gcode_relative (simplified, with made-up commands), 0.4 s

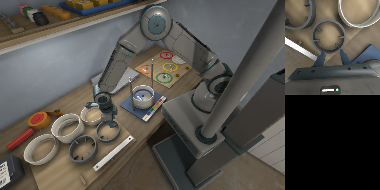R 249 491 101, 0 -1 -100, 91 -42 0, 48. Base. Camera -195 511 736, 62 -30 -73, -47 -88 -3

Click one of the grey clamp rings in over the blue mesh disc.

G91 G1 X4.5 Y26.2 Z-27.2 A-0.3 B0.1 C1.1 S47.6
